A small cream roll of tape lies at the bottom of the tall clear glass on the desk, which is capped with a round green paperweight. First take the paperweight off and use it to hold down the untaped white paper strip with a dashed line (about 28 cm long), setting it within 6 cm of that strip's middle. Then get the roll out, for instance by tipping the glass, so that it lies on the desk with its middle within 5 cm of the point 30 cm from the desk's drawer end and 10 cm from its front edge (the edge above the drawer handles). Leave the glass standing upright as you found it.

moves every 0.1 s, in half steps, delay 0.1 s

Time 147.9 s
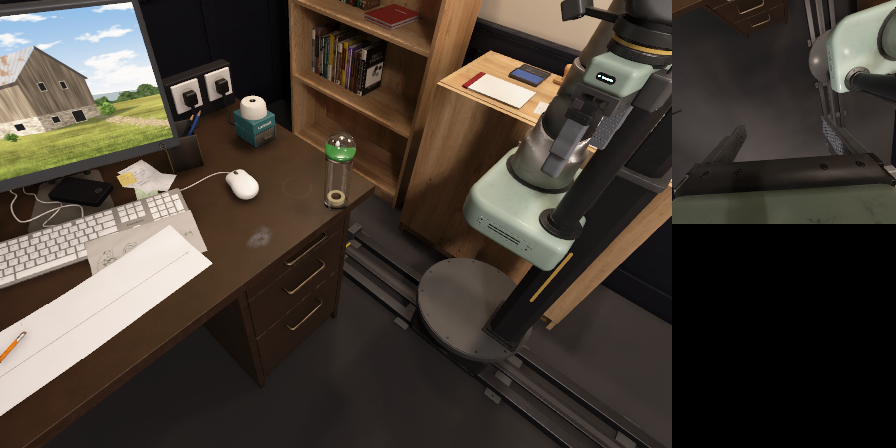C547 R581571349499600495580504559110e632510427

hold
R491506512501496502500
R476514529503492505500
R458522549504488507500
R443530566508482510500
R434534576509478513500
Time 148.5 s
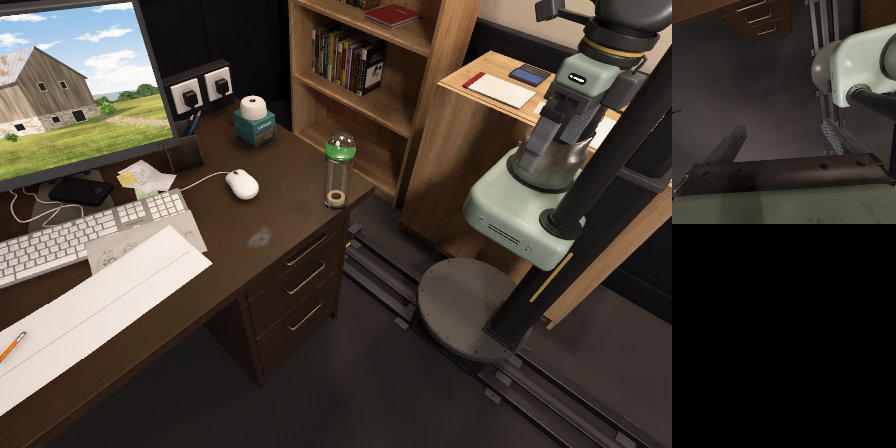C547 R571577361493600499572506569110e633510430

R431536579509478513500
R432536577509478513500
R434536578510478515500
R434536578510478515500
R432536577509478513500
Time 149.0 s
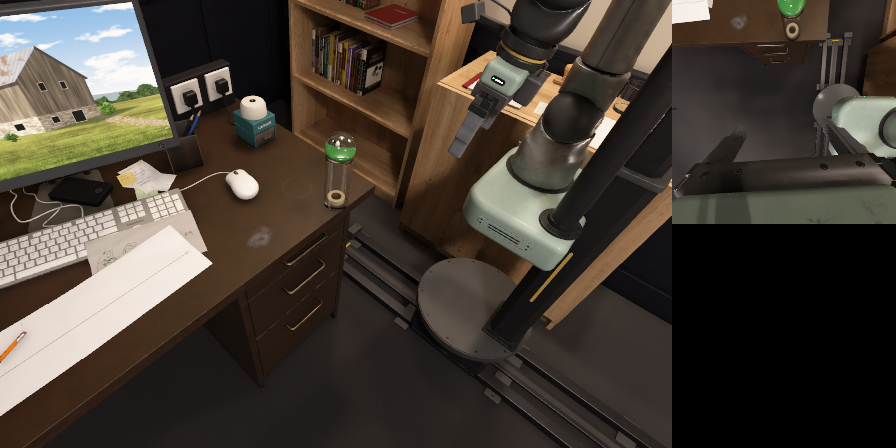C547 R554586381481598504557508582110e634510433

R432536577509478513500
R432536577509478513500
R432534577509478515500
R432536575509478515500
R434536576511478513500
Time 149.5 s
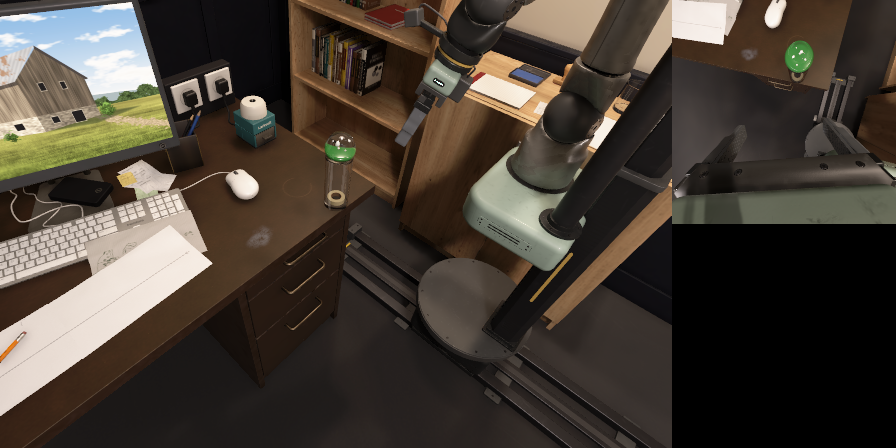C547 R535596402468594506537506593110e631510433

R433538573511478513500
R433546565509478515500
R434554555509478515500
R447554536507482512500
R465546514506488510500
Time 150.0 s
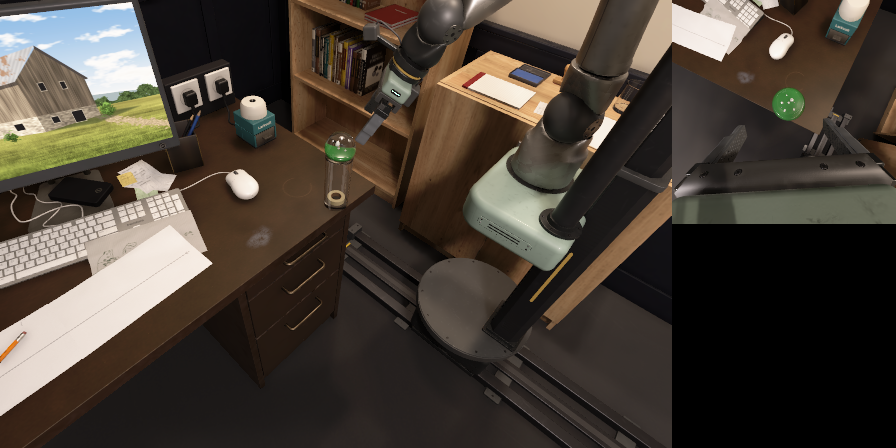C547 R517609419455589507517501599110e620512430

R483528502503492505500
R494512500
hold
hold
hold
hold
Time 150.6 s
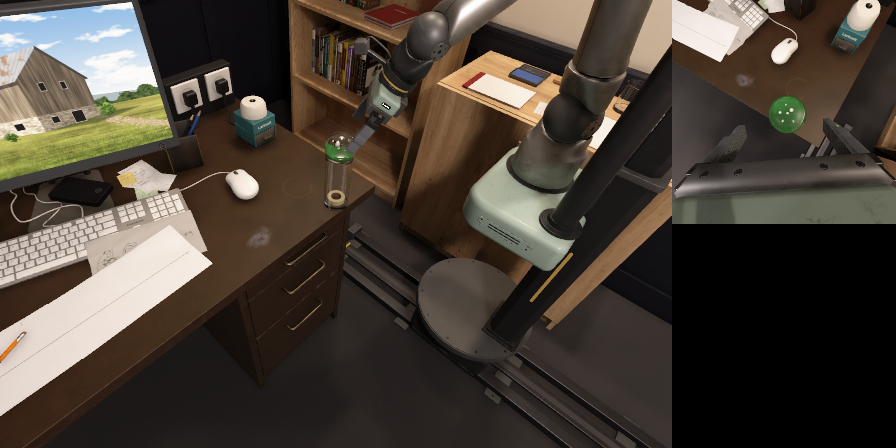C547 R515613419453588506513500599110e617512429

R491516502500500500480e488504484
R482534506e469510477
R472552505502502501500e454514477
R468558510501502502500e446518479
R473550507
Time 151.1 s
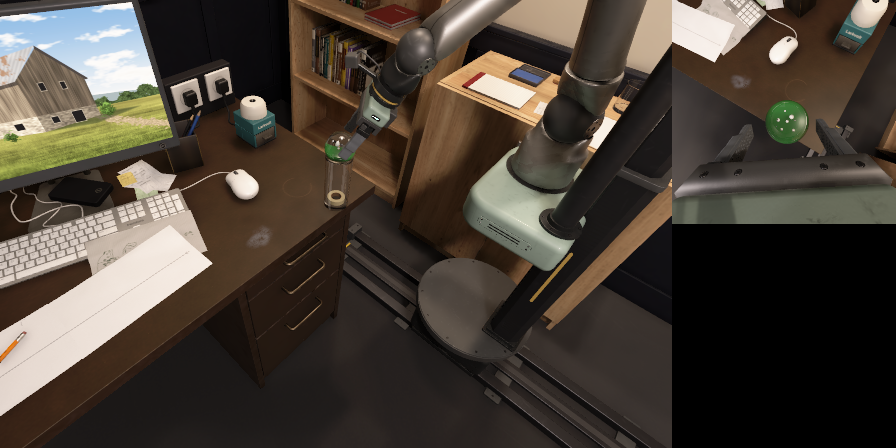C547 R509623420453588507514500599090e608516424

R484534506
R493516504
hold
R500500500
R500500500500500500460
R500500500500500500460
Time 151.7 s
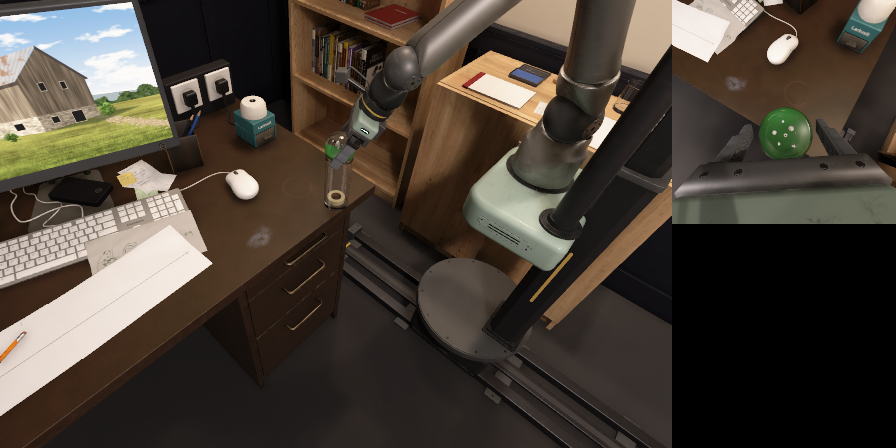C547 R507628421452588507514500599090e603517423

R500500500500500500460
R500500500500500500490
R500498500500500500490
R500482500500500500490
R501464498
R500456500
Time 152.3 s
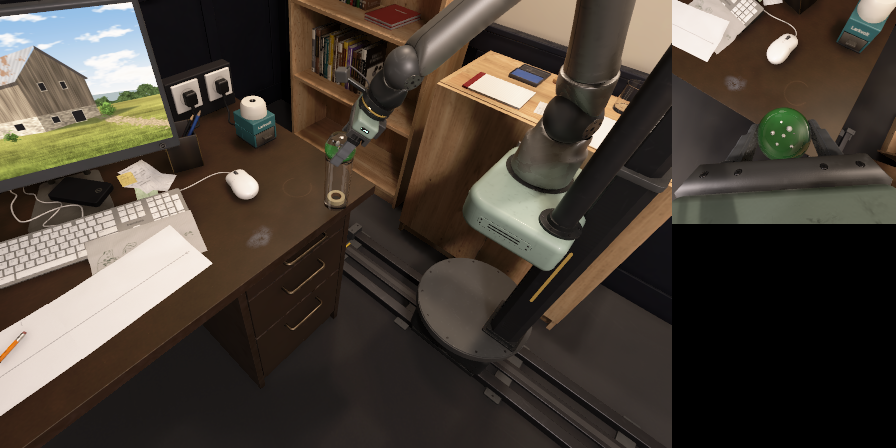C547 R507626421453588507514500599069e606516424

R500458500
R500476500
R500490500
R500498500
hold
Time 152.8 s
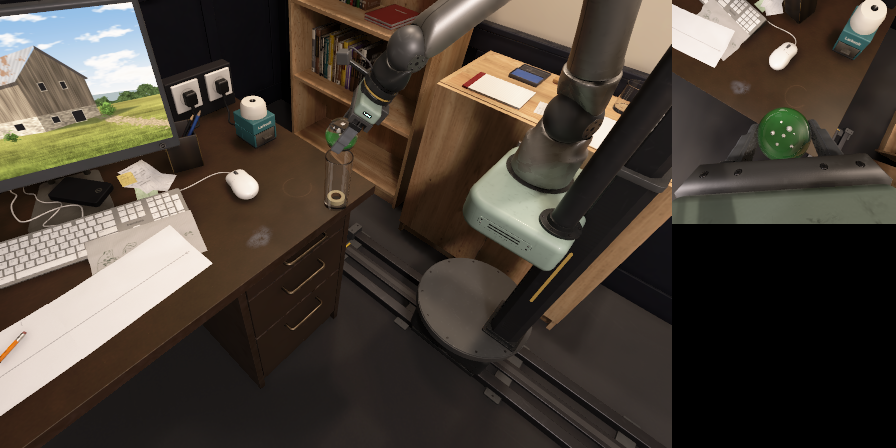C547 R507619421453588507514500599069e609515426

hold
B506500506
B518500518
B531500530
B542499540
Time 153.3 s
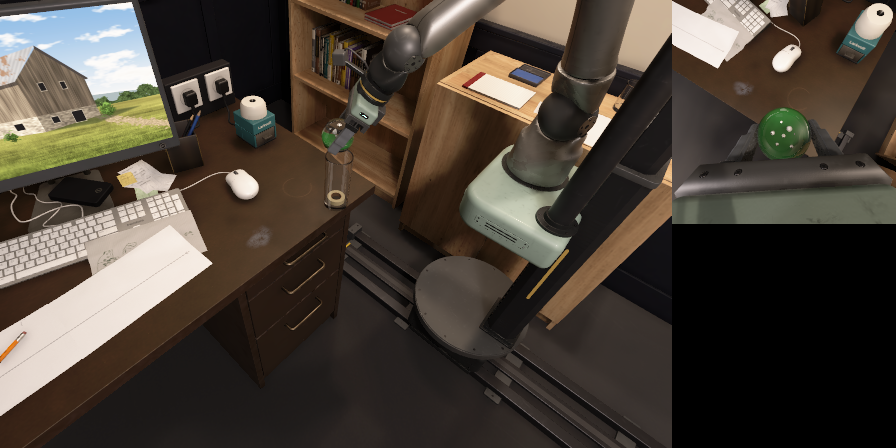C547 R503619419452588505509500600069e604515428

B550498548
B556496554
B560492557
B560490558
B557488555
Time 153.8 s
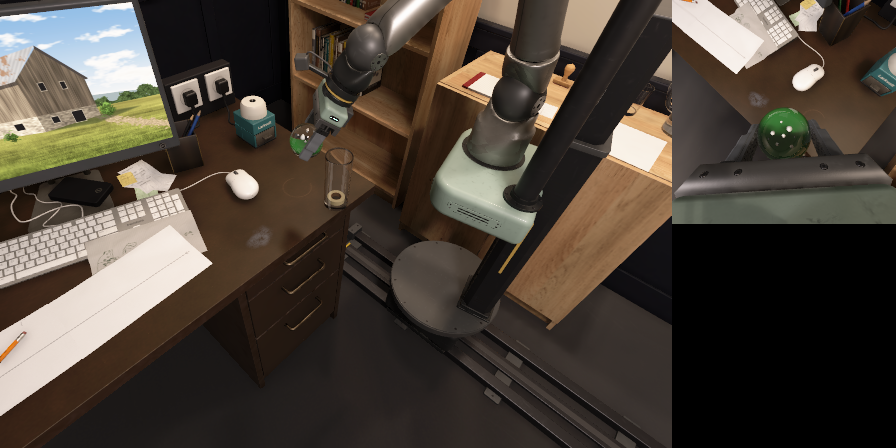C547 R484619412453588494486500599069e582515442

B551487549
B543487542
B532489532
B520493521
B508496509
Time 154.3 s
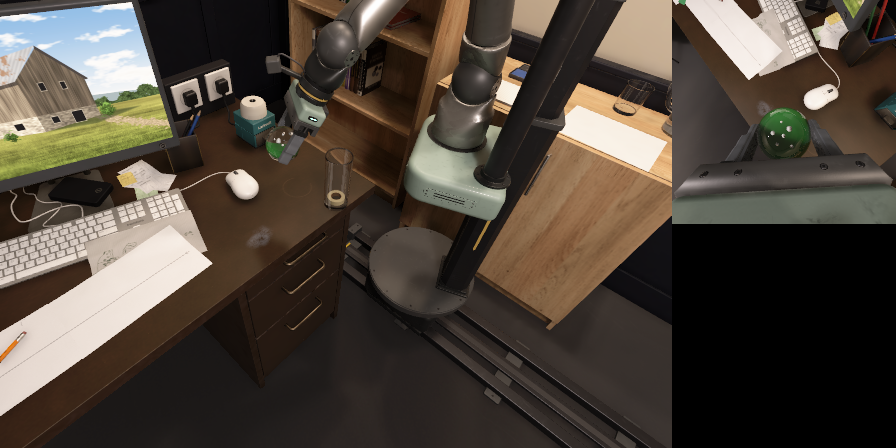C547 R476619409454588488474500597069e568515452

hold
B500500500
B501500501
B503499503
B504498504
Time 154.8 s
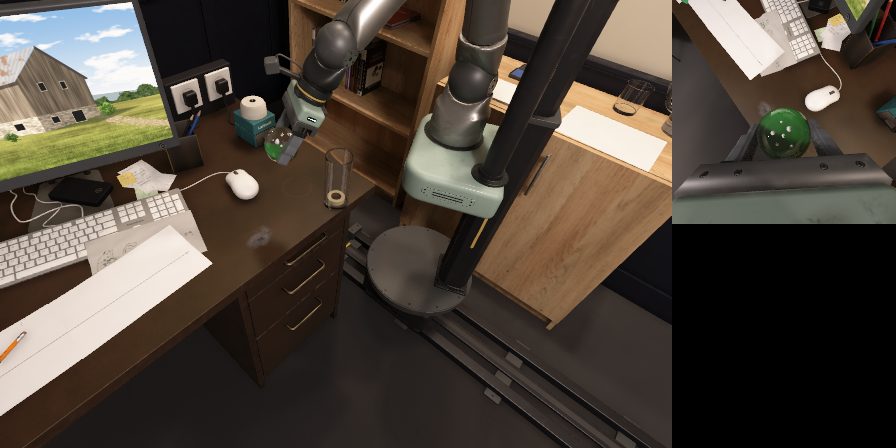C547 R476619408454588487473500596069e568515453

B505498505
B506498505
B506497506
B507496507
B507497507
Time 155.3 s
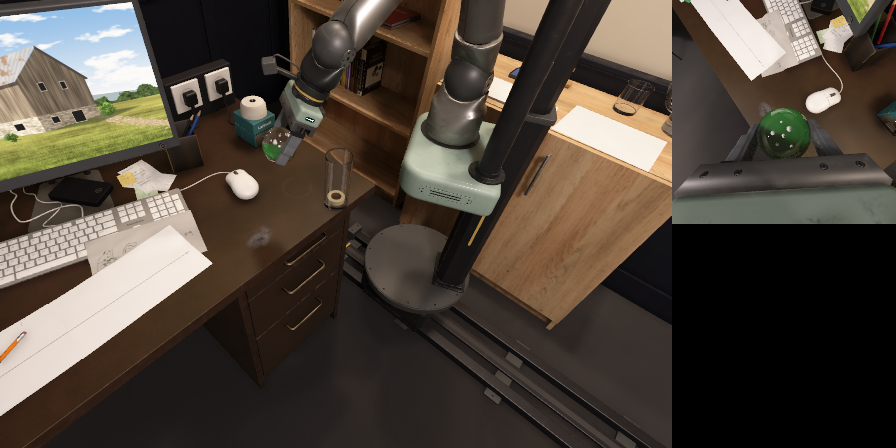C547 R475619408454588486471500596069e566515455

B508497508
B508496508
B508496509
B509496509
B509496510
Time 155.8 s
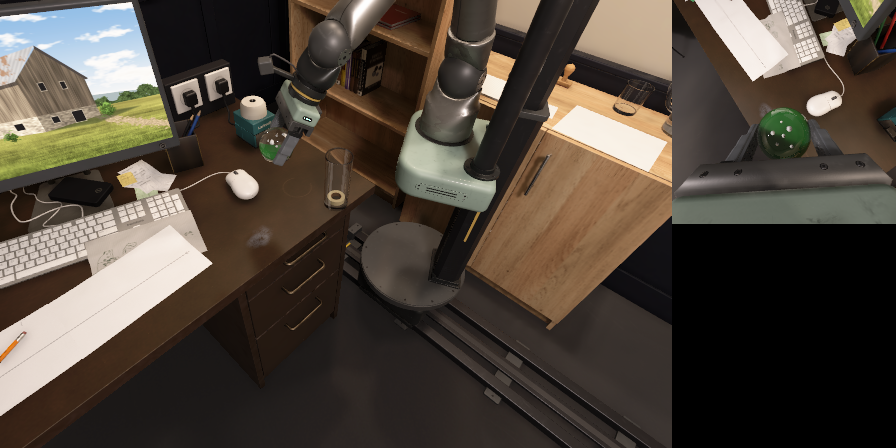C547 R474619408454588485468500595069e562515457

B509495510
B509495510
B509496509
B509495509
B509495510
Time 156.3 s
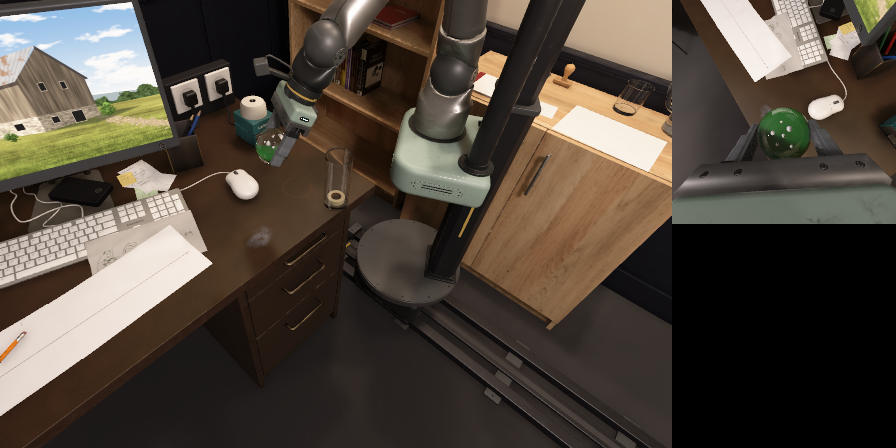C547 R472619407455588483464500593069e559515460

B509495510
B509495509
B509496509
B508496509
B507495509
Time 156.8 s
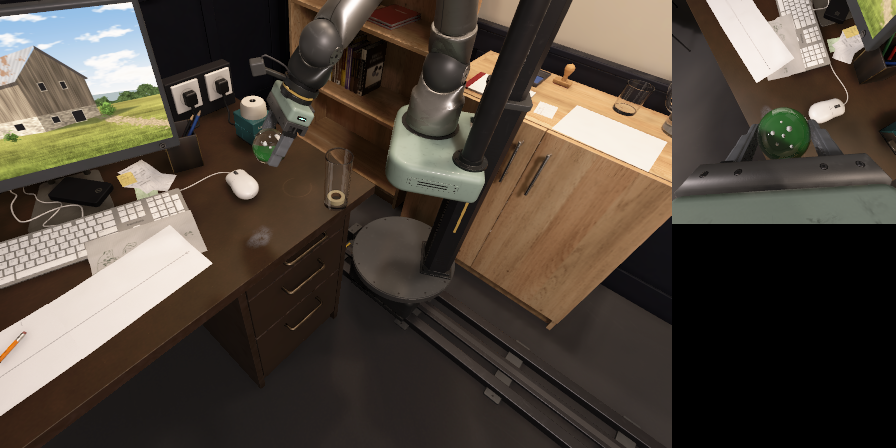C547 R471619406456588482461500592069e556515462

B507495508
B507496507
B506497506
B505497506
B504497505
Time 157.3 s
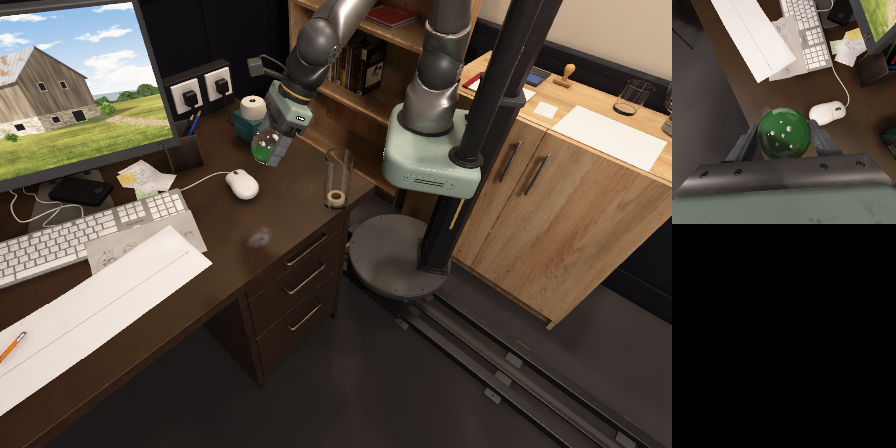C547 R470619406456588480458500591069e553515464

B504498504
B503498504
B502498503
B502499502
hold
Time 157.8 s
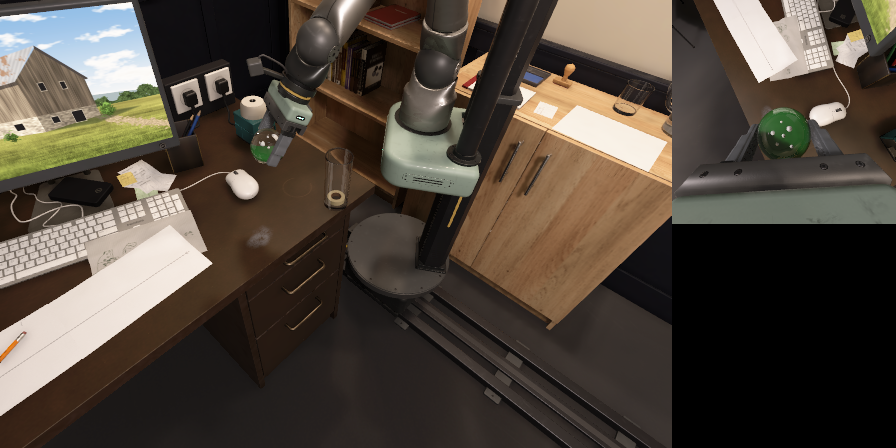C547 R470619406457588480457500590069e552515465

hold
hold
hold
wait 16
R483506487500498500500
R463518469500496500500
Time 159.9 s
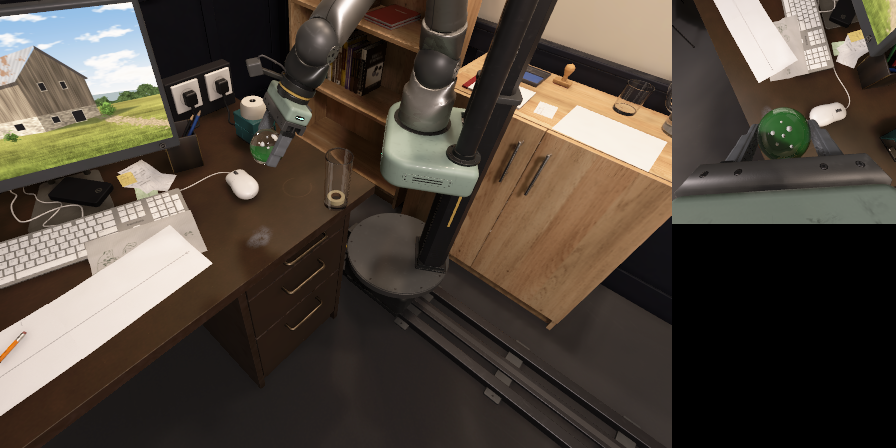C547 R468620405457588479457500590069e551516464

R442528454500494500500
R430532444500492500500
R423536440500492500500
R421538438498492501500
R421536438498490501500
